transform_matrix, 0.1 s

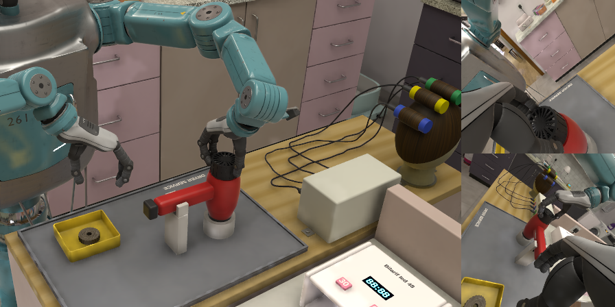R 406 -24 191, 0 0 -100, 64 77 0, 59, tips 15 10 124, 21 84 126, 4 84 125. L 524 195 185, 0 1 -100, 100 -9 0, 49, tips 23 -13 125, 20 -79 126, 3 -74 125. Base. Camera 1184 -571 855, -54 65 -54, 74 67 7
right matrix: -0.767 0.641 0.002 0.406 0.641 0.767 0.000 -0.024 -0.001 0.001 -1.000 0.191; gripper: 0.059; thumb: 0.015 0.010 0.124; index: 0.021 0.084 0.126; middle: 0.004 0.084 0.125
left matrix: 0.088 0.996 -0.001 0.524 0.996 -0.088 0.005 0.195 0.005 -0.002 -1.000 0.185; gripper: 0.049; thumb: 0.023 -0.013 0.125; index: 0.020 -0.079 0.126; middle: 0.003 -0.074 0.125
base: 0.000 0.000 0.000

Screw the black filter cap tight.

right matrix: -0.767 0.641 0.002 0.406 0.641 0.767 0.000 -0.024 -0.002 0.001 -1.000 0.191; thumb: 0.016 0.010 0.124
left matrix: 0.100 0.995 0.000 0.524 0.995 -0.100 0.006 0.196 0.006 0.000 -1.000 0.183; gripper: 0.051; thumb: 0.023 -0.012 0.125; index: 0.020 -0.081 0.126; middle: 0.003 -0.076 0.125
